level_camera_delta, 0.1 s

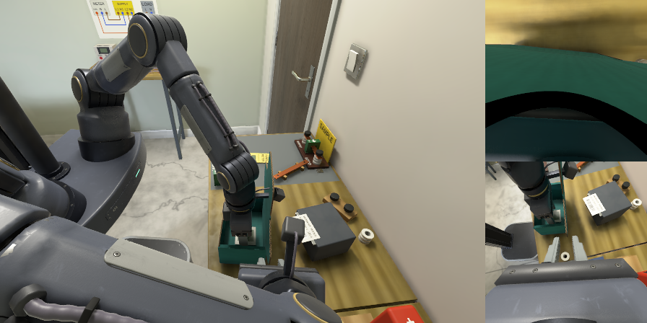R 58 400 187, 3 74 67, 100 1 -6, 24. L 13 536 338, 9 100 -1, -4 0 -100, 65. Base. Camera 579, 1 64 77, 100 -1 0

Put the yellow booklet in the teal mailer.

R500500500 L496459505500500500513
